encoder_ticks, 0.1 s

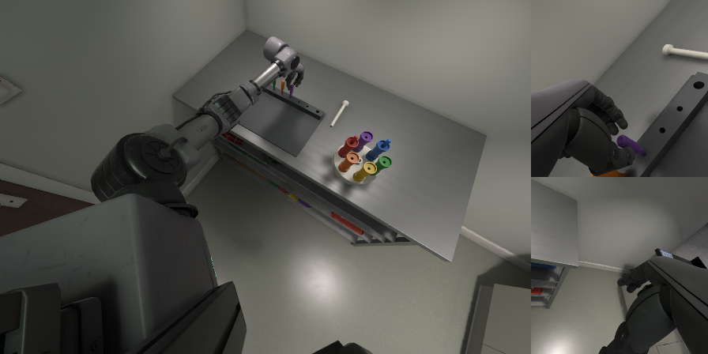R joints -9 120 130 72 -39 61, 486 -386 1225, 0 0 -100, 100 0 0, 96, tips 15 -12 123, 26 105 124, 5 106 125, -16 106 122, -40 102 103. L joints 33 44 57 40 -60 -7, 560 669 971, 0 0 -100, -96 -29 0, 26, tips 15 -27 124, 22 -67 126, 5 -68 125, -11 -40 66, -27 -38 59. Torso joints 766. Base. Head 69 69. Camera 180 52 1613, 13 34 -93, 93 -36 0
1944,3414,3522,2871,1604,2743,96,15,-12,123,26,105,124,5,106,125,-16,106,122,-40,102,103,2421,2548,2696,2504,1362,1973,26,15,-27,124,22,-67,126,5,-68,125,-11,-40,66,-27,-38,59,766,0,0,2048,2829,2830

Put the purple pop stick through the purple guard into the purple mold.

1944,3414,3522,2871,1604,2743,96,15,-12,123,26,105,124,5,106,125,-16,106,122,-40,102,103,2418,2545,2690,2504,1372,1969,17,15,-31,124,21,-62,126,5,-62,125,-12,-41,65,-27,-38,59,766,0,0,2048,2829,2830
